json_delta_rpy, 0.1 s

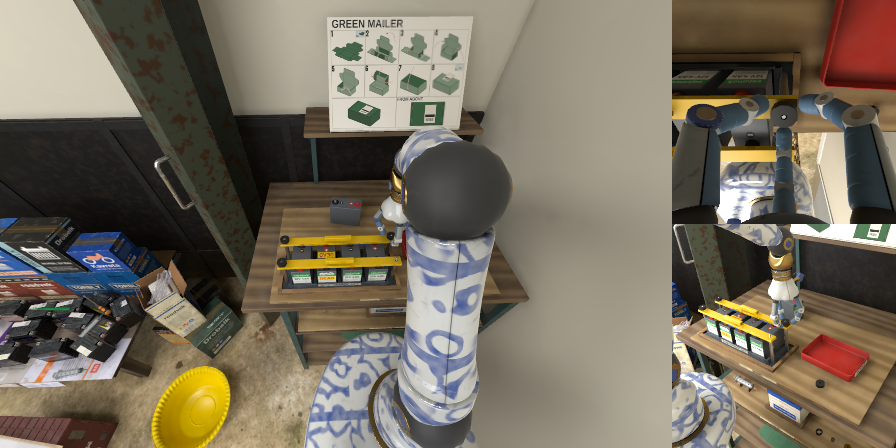R 476 -36 991, -1 0 -100, -50 -86 1, 34, tips 0 -25 146, 22 12 146, -22 13 147. Base. Camera 19 148 1549, 67 -2 -74, -4 -100 0

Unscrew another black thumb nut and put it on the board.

{"arm": {"rotation": {"roll": 0.0, "pitch": 0.0, "yaw": -12.7}}}
